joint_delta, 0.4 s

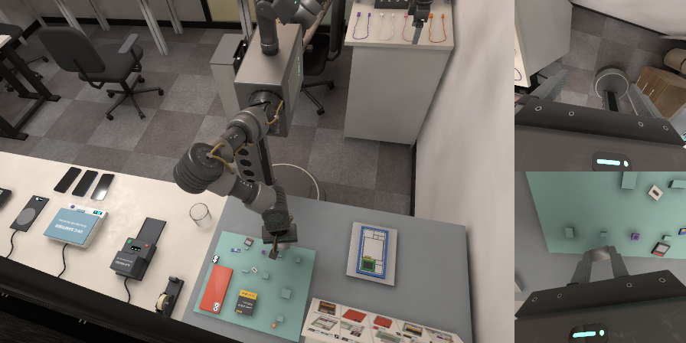R joints 22 122 -59 131 -46 4 5, 191 -580 54, 0 0 -100, -97 -26 0, 32. L joints 139 23 -134 82 -77 46 137, 559 303 302, 0 0 -100, 0 -100 0, 110. Torso joints 719. Base. Camera 363 -984 1128, -26 52 -81, 96 25 -14

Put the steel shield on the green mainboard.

R359410788408365554616489 L500500500499500501500500 B500500500
